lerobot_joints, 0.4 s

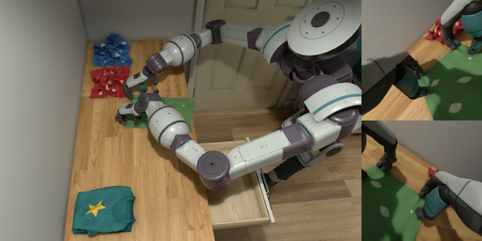R joints 67 59 -46 105 39 -69 52, 756 -383 822, -1 0 -100, 98 -20 -1, 38, tips 21 29 153, 30 87 154, 6 87 154. L joints 101 11 -89 81 46 -59 52, 804 -209 824, 0 -1 -100, -89 46 0, 38, tips 21 -29 153, 30 -87 154, 6 -87 154. Torso joints 425. Base. Camera 801 720 2019, -17 -59 -79, -98 20 5
{"right_j1.pos": 67.1, "right_j2.pos": 59.2, "right_j3.pos": -46.1, "right_j4.pos": 105.0, "right_j5.pos": 38.6, "right_j6.pos": -69.1, "right_j7.pos": 51.6, "right_grip.pos": 32, "right_thumb_x.pos": 21.3, "right_thumb_y.pos": 28.6, "right_thumb_z.pos": 153.0, "right_index_x.pos": 29.8, "right_index_y.pos": 87.2, "right_index_z.pos": 154.4, "right_middle_x.pos": 6.0, "right_middle_y.pos": 87.4, "right_middle_z.pos": 154.4, "left_j1.pos": 101.5, "left_j2.pos": 11.0, "left_j3.pos": -88.7, "left_j4.pos": 80.8, "left_j5.pos": 45.9, "left_j6.pos": -59.2, "left_j7.pos": 51.6, "left_grip.pos": 32, "left_thumb_x.pos": 21.5, "left_thumb_y.pos": -28.6, "left_thumb_z.pos": 153.4, "left_index_x.pos": 29.9, "left_index_y.pos": -87.1, "left_index_z.pos": 154.4, "left_middle_x.pos": 5.8, "left_middle_y.pos": -87.1, "left_middle_z.pos": 154.4, "t1.pos": 425.3, "forward.pos": 0.0, "left.pos": 0.0, "turn_left.pos": 0.0}

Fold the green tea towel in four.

{"right_j1.pos": 66.9, "right_j2.pos": 59.1, "right_j3.pos": -46.2, "right_j4.pos": 104.7, "right_j5.pos": 38.4, "right_j6.pos": -68.8, "right_j7.pos": 51.6, "right_grip.pos": 32, "right_thumb_x.pos": 21.5, "right_thumb_y.pos": 28.7, "right_thumb_z.pos": 153.0, "right_index_x.pos": 29.8, "right_index_y.pos": 87.2, "right_index_z.pos": 154.3, "right_middle_x.pos": 6.1, "right_middle_y.pos": 87.5, "right_middle_z.pos": 154.4, "left_j1.pos": 101.1, "left_j2.pos": 10.8, "left_j3.pos": -88.8, "left_j4.pos": 80.4, "left_j5.pos": 45.6, "left_j6.pos": -58.9, "left_j7.pos": 51.6, "left_grip.pos": 32, "left_thumb_x.pos": 21.6, "left_thumb_y.pos": -28.5, "left_thumb_z.pos": 153.4, "left_index_x.pos": 29.9, "left_index_y.pos": -87.6, "left_index_z.pos": 154.3, "left_middle_x.pos": 5.9, "left_middle_y.pos": -87.1, "left_middle_z.pos": 154.4, "t1.pos": 425.0, "forward.pos": 0.0, "left.pos": 0.0, "turn_left.pos": 0.0}
